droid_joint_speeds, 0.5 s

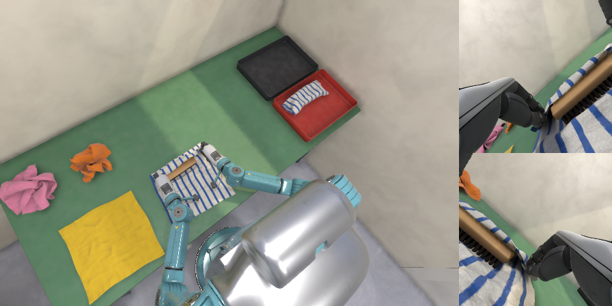R joints 13 17 -41 97 -47 -44 71, 527 -120 837, 59 0 -81, 81 0 59, 0, tips 14 40 124, 22 50 126, 4 51 124. L joints 15 16 -44 95 -47 -46 72, 528 104 838, 59 0 -81, -81 1 -59, 0, tips 15 -36 126, 21 -48 125, 4 -47 125. Torso joints 348. Base. Camera 163 191 1939, 23 -34 -91, -62 -77 13

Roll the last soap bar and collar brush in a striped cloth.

[0.00, 0.00, 0.00, 0.00, 0.00, 0.00, 0.00, 0.73, -0.001, -0.035, 0.004, 0.001, 0.035, 0.002, 0.000, 0.027, 0.002, 0.00, 0.00, 0.00, 0.00, 0.00, 0.00, 0.00, 0.74, -0.002, 0.037, 0.003, 0.001, -0.037, 0.001, 0.000, -0.033, 0.000, 0.000, 0.000, 0.000, 0.000]
